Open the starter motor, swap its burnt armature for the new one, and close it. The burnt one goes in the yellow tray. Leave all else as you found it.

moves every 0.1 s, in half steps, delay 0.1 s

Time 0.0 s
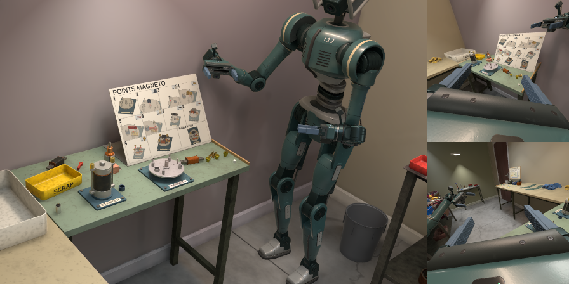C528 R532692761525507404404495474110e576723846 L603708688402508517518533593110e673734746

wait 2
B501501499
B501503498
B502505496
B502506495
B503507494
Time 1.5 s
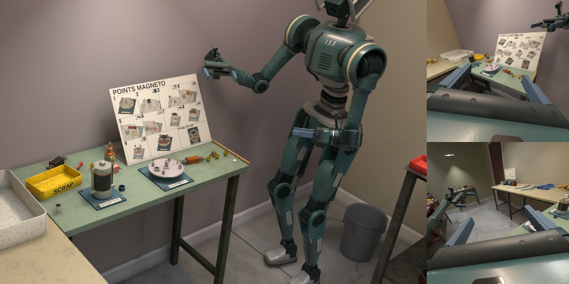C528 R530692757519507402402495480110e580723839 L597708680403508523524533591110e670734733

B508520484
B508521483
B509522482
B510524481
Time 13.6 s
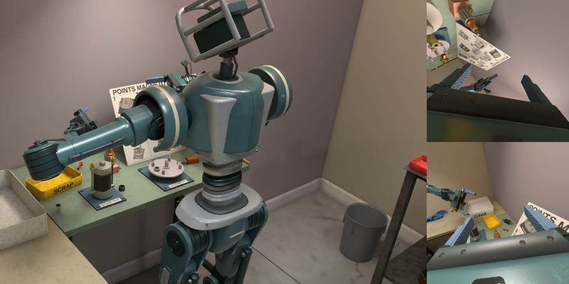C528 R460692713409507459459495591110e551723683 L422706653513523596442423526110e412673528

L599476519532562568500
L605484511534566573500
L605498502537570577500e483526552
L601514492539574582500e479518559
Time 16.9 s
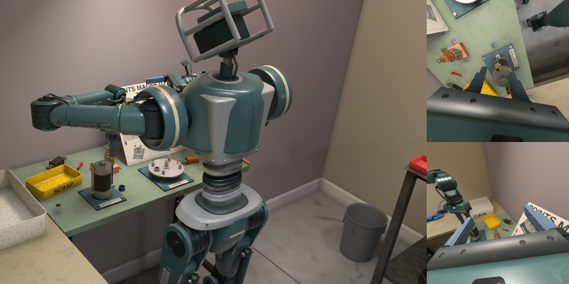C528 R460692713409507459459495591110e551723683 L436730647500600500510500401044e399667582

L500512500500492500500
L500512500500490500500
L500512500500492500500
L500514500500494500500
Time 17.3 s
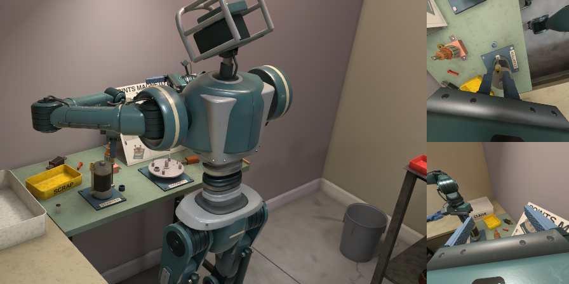C528 R460692713409507459459495591110e551723683 L435733647500600500517500401023e400668582

L500514500
L500512500
L500512500
L500512500
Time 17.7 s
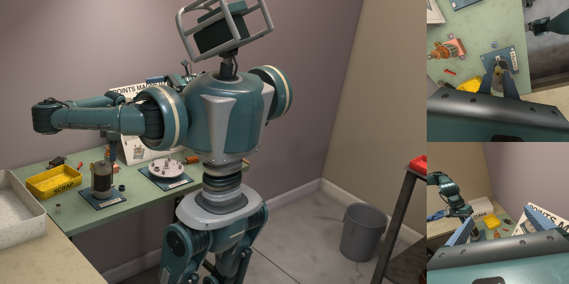C528 R460692713409507459459495591110e551723683 L435736647500600500520500402023e400670583

L500510500
L500508500
hold
hold
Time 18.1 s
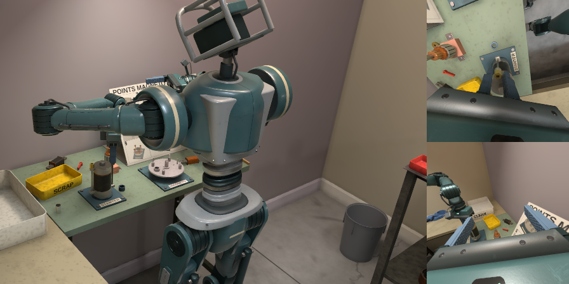C528 R460692713409507459459495591110e551723683 L435738647500600500520500402023e400671583

hold
L500500500500500500478
hold
hold
hold
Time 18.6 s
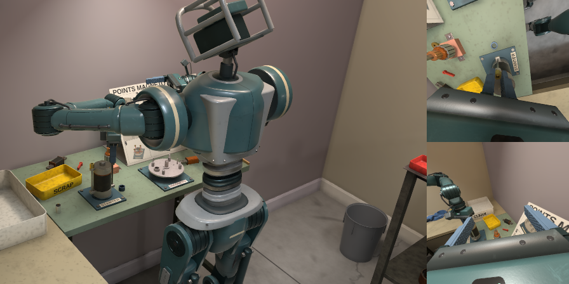C528 R460692713409507459459495591110e551723683 L435739647500600500520500402013e400671583

hold
hold
L500500500500488500500
L500500500500466500500
L500500500500438500500
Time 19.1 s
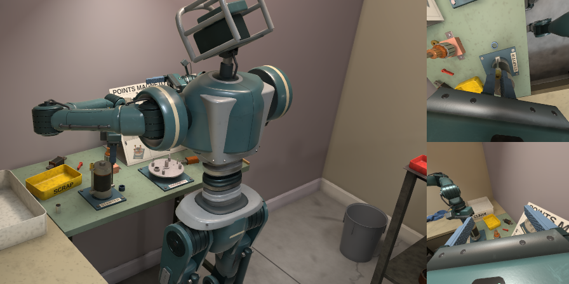C528 R460692713409507459459495591110e551723683 L435739647500600500526500403013e400671583

L500500500500412500500e501504498
L500500500500398500500
L500500500500392500500
L500500500500390500500
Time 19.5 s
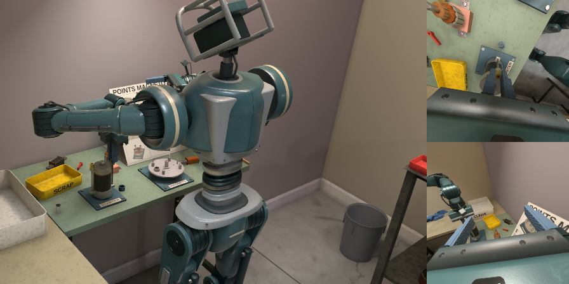C528 R460692713409507459459495591110e551723683 L435739647500600500580500440013e400672582

L500500500500392500500
L501500498500392500500e502510496
L501500498500392500500
L503500499500392500500
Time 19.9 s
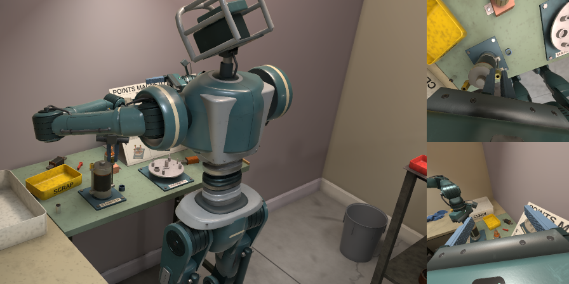C528 R460692713409507459459495591110e551723683 L435738647500600500599500517013e401675582

L503500499500392500500
L503500499500390500500
L503500499500390500500e502508496
L503500499500392500500
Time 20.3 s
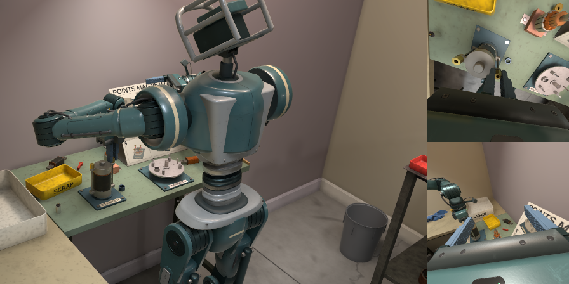C528 R460692713409507459459495591110e551723683 L435738647500600500555500584013e402678581

L503500499500392500500
L504500502500392500500
L504500502500392500500
L504500502500404500500
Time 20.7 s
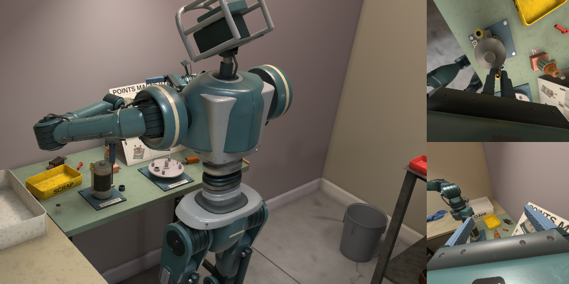C528 R460692713409507459459495591110e551723683 L435738647500600500478500597013e402681580

L504500502500424500500
L504500502500454500500e499500502
L504500502500480500500
hold
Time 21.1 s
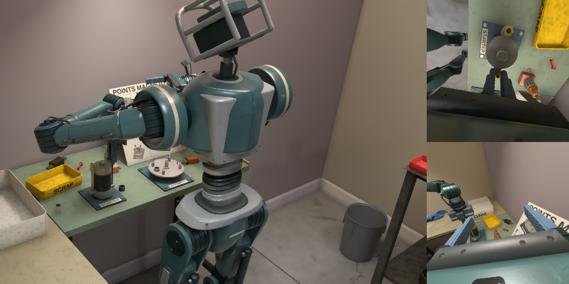C528 R460692713409507459459495591110e551723683 L435738647500600500435500576013e403683580

hold
L504500502500502500510
L504500502500502500508
hold
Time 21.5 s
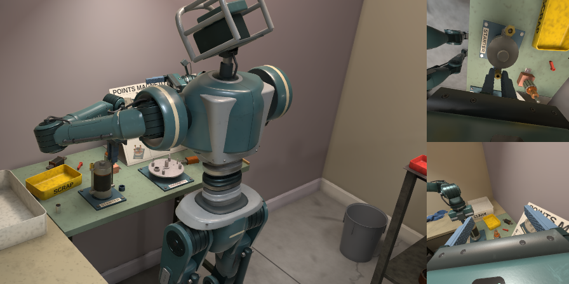C528 R460692713409507459459495591110e551723683 L435738647500600500434500575020e403683580

hold
L499500502500506500500
L499500502500536500500
L500500500500570500500
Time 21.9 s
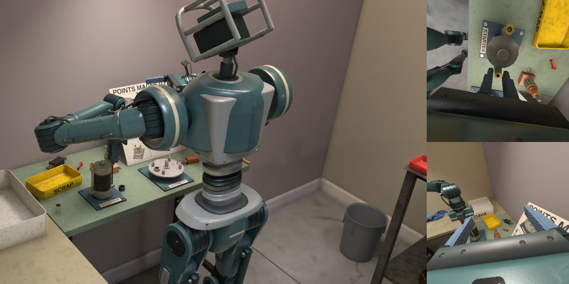C528 R460692713409507459459495591110e551723683 L435738647500600500438500579021e403683580

L500500500500594500500
L500500500500606500500
L498502499500610500500
L498500499500610500500
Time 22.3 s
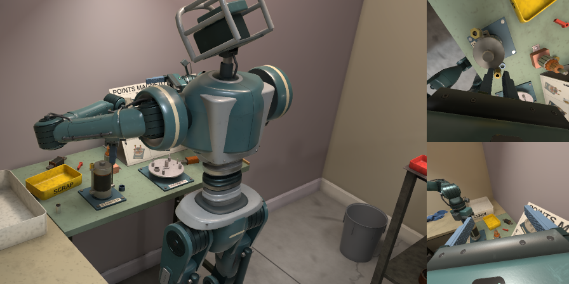C528 R460692713409507459459495591110e551723683 L435739647500600500505500600021e402681581

L500500500500610500500
L500500500500612500500e495480502
L500500500500614500500
L500500500500612500500
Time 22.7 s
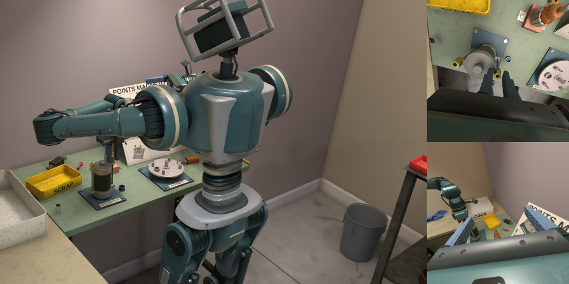C528 R460692713409507459459495591110e551723683 L435738647500600500577500564021e401678581

L500500500500612500500
L500500500500612500500
L500500500500612500500
L500500500500612500500
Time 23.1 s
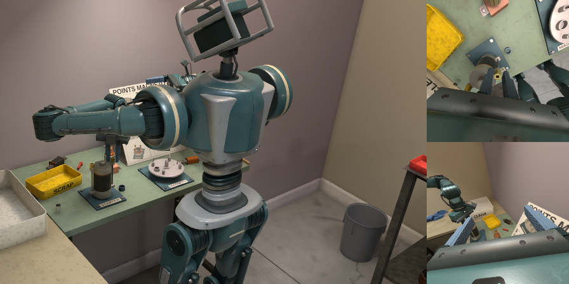C528 R460692713409507459459495591110e551723683 L435739647500600500599500485021e401675582

L500500500500610500500e497484503
L500500500501612498500
L498500499500612500500
L498500499500612500500
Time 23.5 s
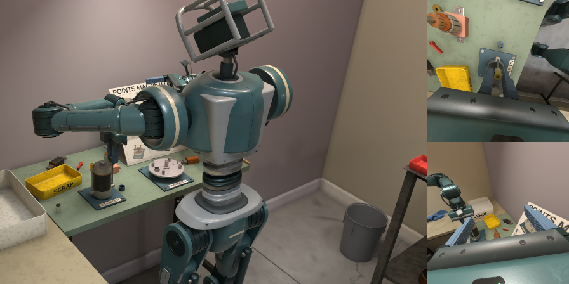C528 R460692713409507459459495591110e551723683 L435739647500600500555500417021e400672582

L500500500500612500500
L500500500500612500500e499486506
L500500500500612500500
L500500500500612500500
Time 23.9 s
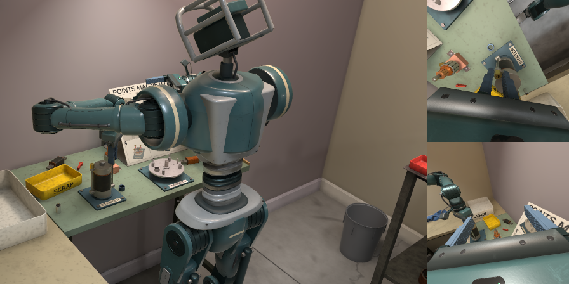C528 R460692713409507459459495591110e551723683 L435739647500600500475500403021e400669583

L500502500500610500500
L500500500500610500500
L500500500499602502500e499486506
L500500500499584502500
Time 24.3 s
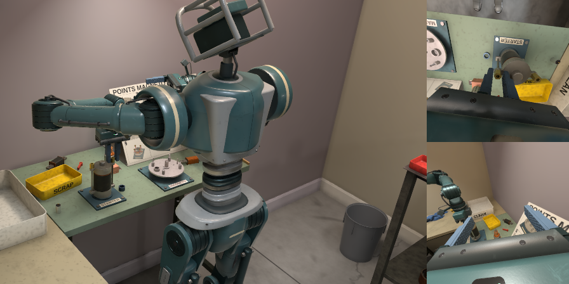C528 R460692713409507459459495591110e551723683 L435739647500600500412500452021e400668583

L500500500500550500500
hold
hold
L500500500500500500500
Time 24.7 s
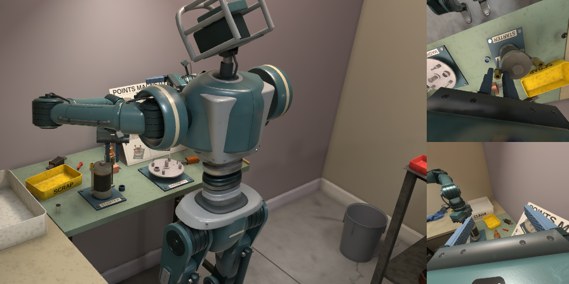C528 R460692713409507459459495591110e551723683 L435739647500600500402500482021e399666584

hold
L500500500500500500480
hold
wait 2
L500500500500494500500
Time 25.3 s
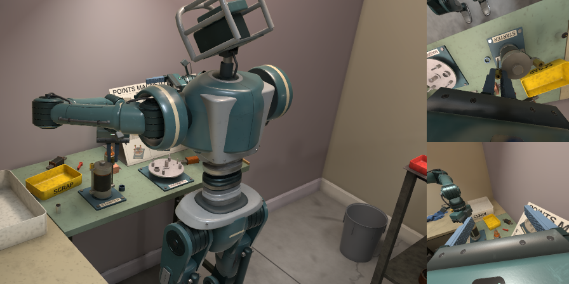C528 R460692713409507459459495591110e551723683 L435739647500600500402500482013e399666584

L500500500500466500500
L500500500500432500500
L500500500500408500500
L500500500500396500500e499504497
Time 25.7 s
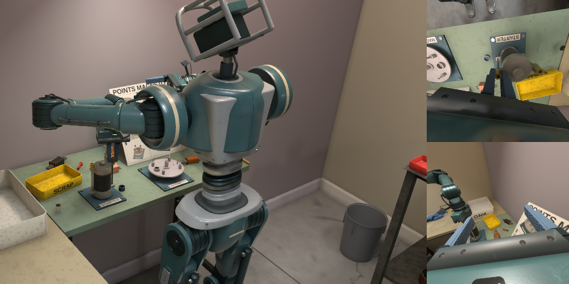C528 R460692713409507459459495591110e551723683 L435739647500600500410500457013e400667583

L500500500500388500500
L500500500500388500500
L500500500500388500500
L500500500500388500500
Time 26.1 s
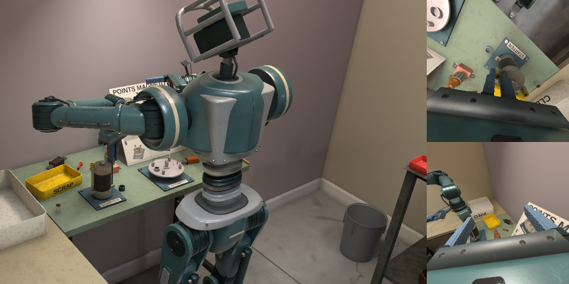C528 R460692713409507459459495591110e551723683 L435739647500600500469500405013e400669583

L500500500500388500500
L500500500500388500500
L500500500500386500500e500506496
L500500500500388500500
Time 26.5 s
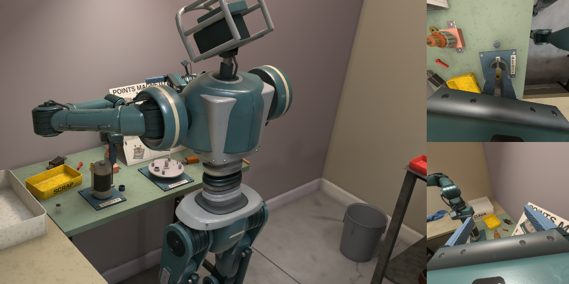C528 R460692713409507459459495591110e551723683 L435739647500600500549500413013e400672582

L500500500500390500500
L500500500500388500500
L500500500500388500500
L500500500500388500500
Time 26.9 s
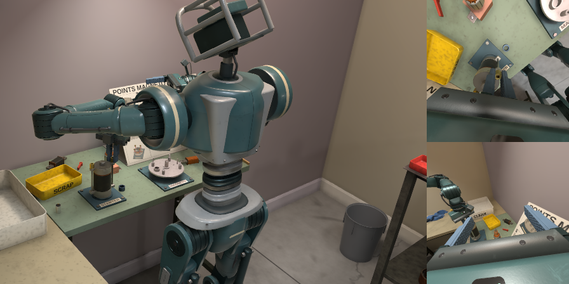C528 R460692713409507459459495591110e551723683 L435739647500600500598500478013e401674582

L500500500502388501500
L500500500502388501500e502508496
L500500500500388500500
L500500500500388500500
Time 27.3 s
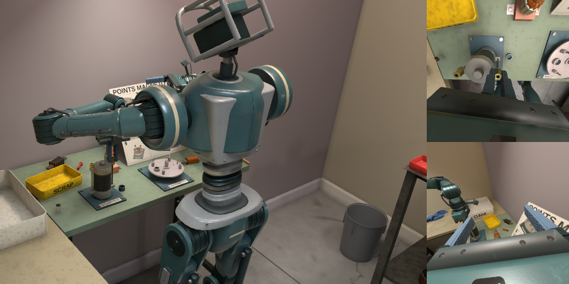C528 R460692713409507459459495591110e551723683 L435739647500600500582500558013e401677581

L500500500500386500500
L500502500500386500500
L500502500500390500500
L500502500500390500500e503508499
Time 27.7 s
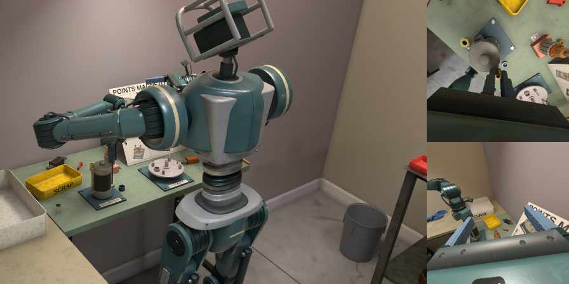C528 R460692713409507459459495591110e551723683 L435739647500600500511500599013e402680580

L500502500500400500500
L500502500500416500500
L500502500500450500500
hold
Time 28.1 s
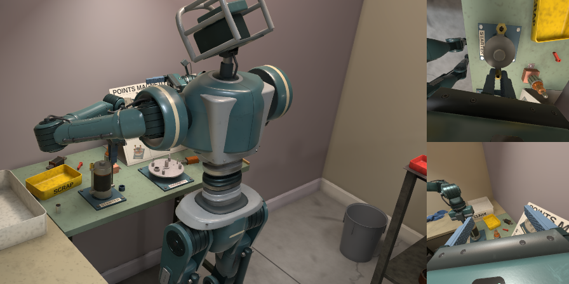C528 R460692713409507459459495591110e551723683 L435739647500600500442500581013e403682580

hold
hold
L500502500500500500510
L500502500500500500508
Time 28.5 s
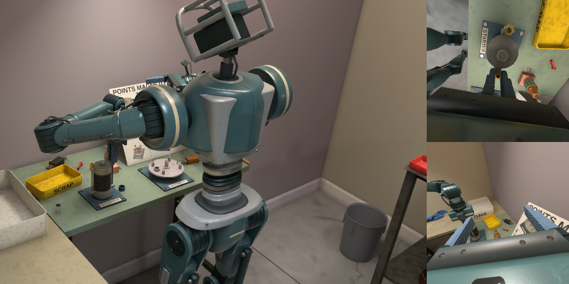C528 R460692713409507459459495591110e551723683 L435739647500600500436500577013e403683580

hold
hold
L500500500500520500500
L500500500500554500500
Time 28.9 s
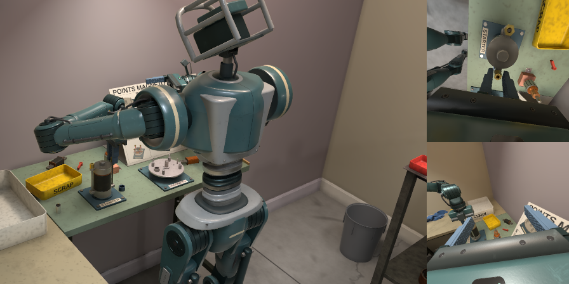C528 R460692713409507459459495591110e551723683 L435739647500600500437500578021e403683580

L500498500500582500500
L500498500500600500500
L500500500502610501500
L500502500500612500500
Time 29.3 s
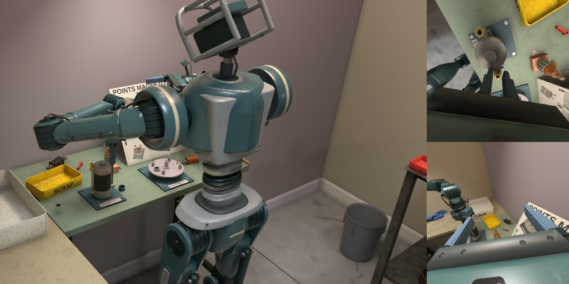C528 R460692713409507459459495591110e551723683 L435739647500600500496500600021e402681580

L499500502500612500500e494480504
L500500500500612500500
L500498500500612500500
L500498500500612500500
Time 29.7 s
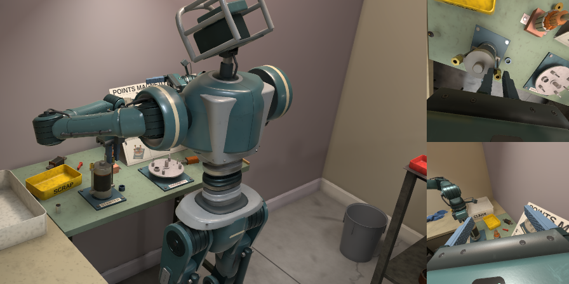C528 R460692713409507459459495591110e551723683 L435739647500600500572500570021e401678581

L500500500502610501500
L500500500502612501500
L500500500500612500500e497484503
L500500500500612500500
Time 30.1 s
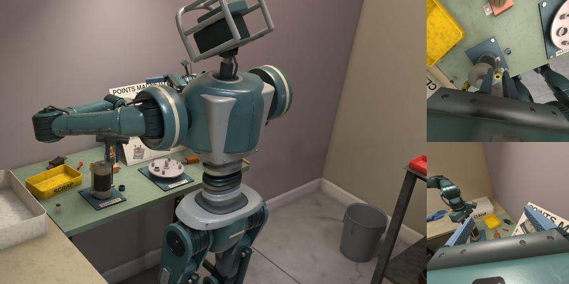C528 R460692713409507459459495591110e551723683 L435739647500600500600500494021e401675581

L500500500500612500500
L500500500500612500500
L500500500500612500500
L500500500500610500500e497482505
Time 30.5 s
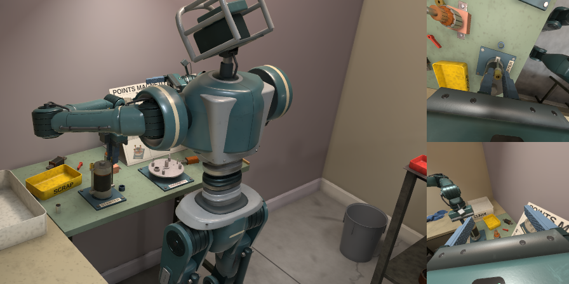C528 R460692713409507459459495591110e551723683 L435739647500600500562500422021e400672582

L500500500500612500500
L500500500500612500500
L500500500500612500500
L500500500500610500500
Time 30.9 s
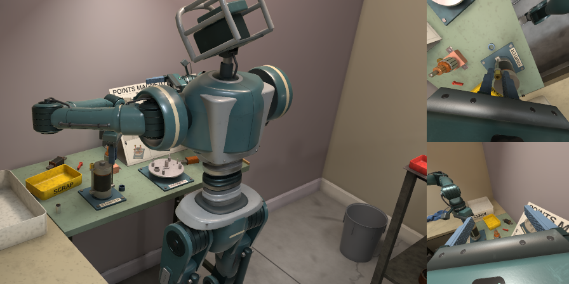C528 R460692713409507459459495591110e551723683 L435739647500600500484500401021e400669583

L500500500500612500500
L500500500500612500500
L500500500500606500500e499484506
L500500500500596500500
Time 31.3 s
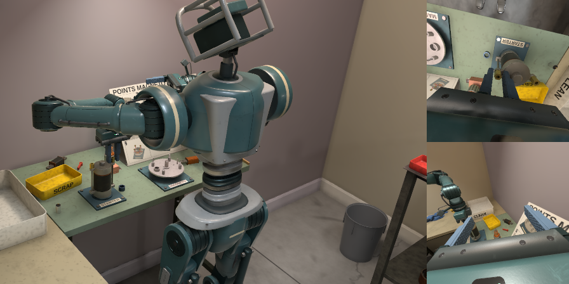C528 R460692713409507459459495591110e551723683 L435739647500600500416500445021e400668583

L500500500500570500500
L500500500500532500500
hold
hold
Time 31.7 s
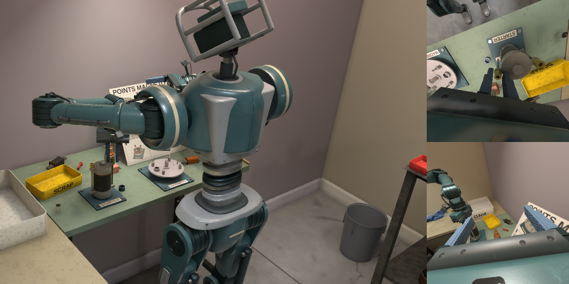C528 R460692713409507459459495591110e551723683 L435739647500600500401500483021e399666584

L500500500500500500480
hold
hold
L500500500
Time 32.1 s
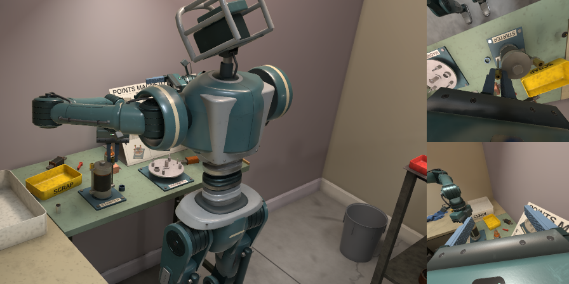C528 R460692713409507459459495591110e551723683 L435739647500600500401500483013e399666584

L500500500500494500500
L500500500500464500500
L500500500500430500500
L500500500500406500500
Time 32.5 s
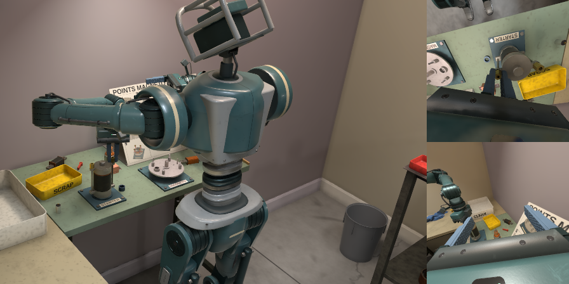C528 R460692713409507459459495591110e551723683 L435739647500600500406500465013e399666584

L500500500500394500500
L500500500500390500500
L500500500500390500500e502506501
L500500500500386500500
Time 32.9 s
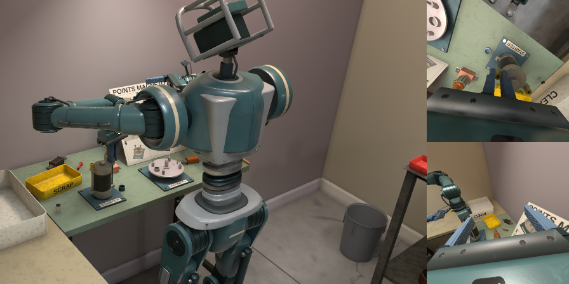C528 R460692713409507459459495591110e551723683 L435739647500600500458500409013e400669583

L500500500500386500500
L500500500500390500500
L500500500500388500500
L500500500500386500500
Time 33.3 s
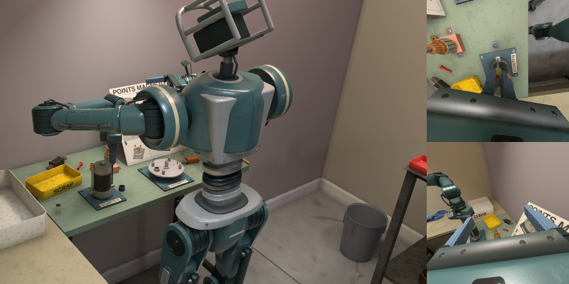C528 R460692713409507459459495591110e551723683 L435739647500600500539500408013e400671582

L500500500500386500500e501508498
L500500500500390500500
L500500500500390500500
L500500500500388500500
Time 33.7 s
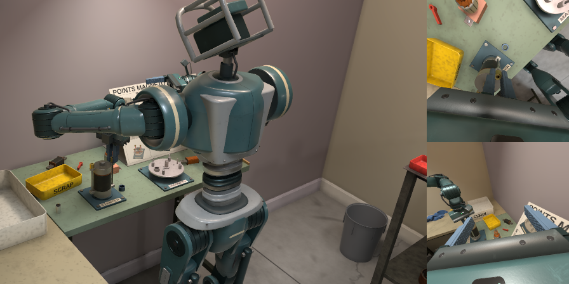C528 R460692713409507459459495591110e551723683 L435739647500600500594500467013e400673582

L500500500500386500500
L500500500500388500500
L500500500500388500500e502510496
L500500500501388498500
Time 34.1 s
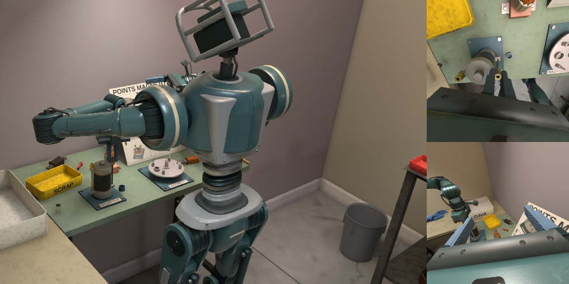C528 R460692713409507459459495591110e551723683 L435739647500600500588500548013e401677581

L500502500501388498500
L500502500500388500500
L500502500500388500500e502510496
L500502500500388500500
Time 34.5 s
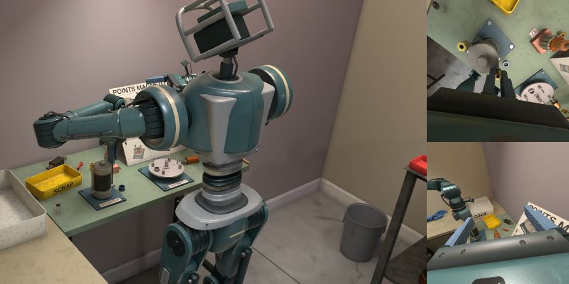C528 R460692713409507459459495591110e551723683 L435739647500600500522500598013e402679581

L500502500500392500500
L500502500500400500500
L500502500500414500500
L500502500500450500500
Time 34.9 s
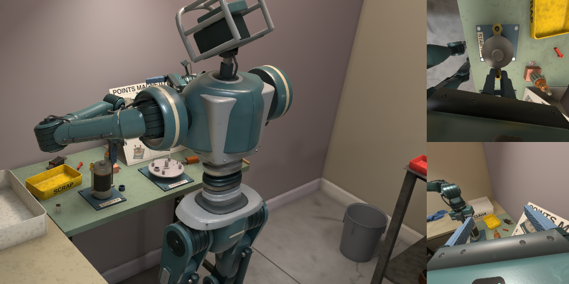C528 R460692713409507459459495591110e551723683 L435739647500600500448500585013e403682580

L500502500500482500500
hold
hold
L500502500502502501510
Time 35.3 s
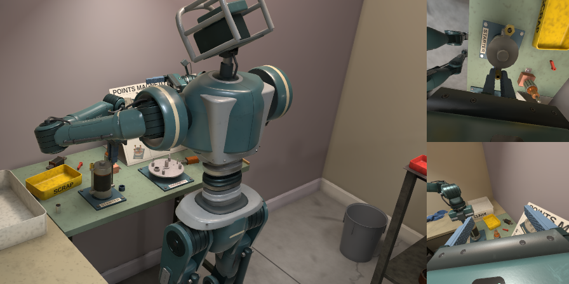C528 R460692713409507459459495591110e551723683 L435739647500600500435500576013e403683580

L500502500502502501508
hold
hold
L500500500500506500500
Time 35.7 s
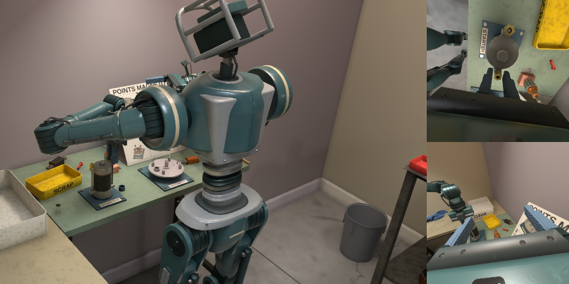C528 R460692713409507459459495591110e551723683 L435739647500600500436500576023e403683580

L500500500500534500500
L499498502500568500500
L499498502500594500500e494480504
L500500500500606500500
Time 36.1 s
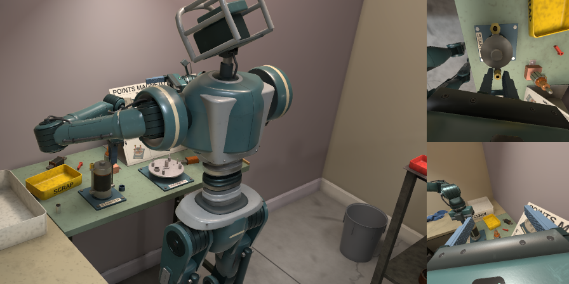C528 R460692713409507459459495591110e551723683 L435739647500600500466500594021e403683580

L500500500500610500500
L500500500500612500500
L500500500500612500500
L500500500500610500500
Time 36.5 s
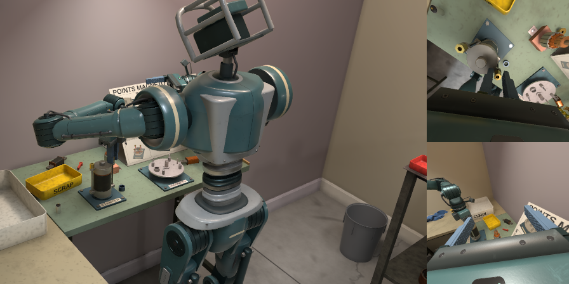C528 R460692713409507459459495591110e551723683 L435739647500600500545500589021e402679580

L500500500500614500500e496482505
L500500500500612500500
L500498500502612501500
L500500500500610500500
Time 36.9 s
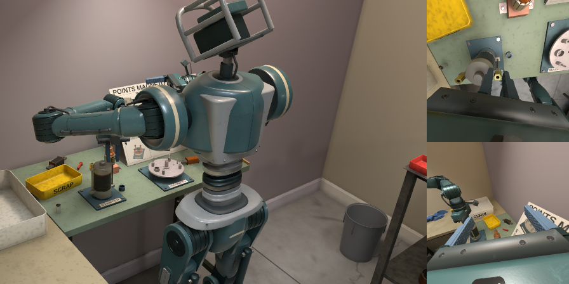C528 R460692713409507459459495591110e551723683 L435739647500600500597500526021e401676581

L500500500500612500500
L500500500500612500500e497482503
L500498500500614500500
L500500500500612500500
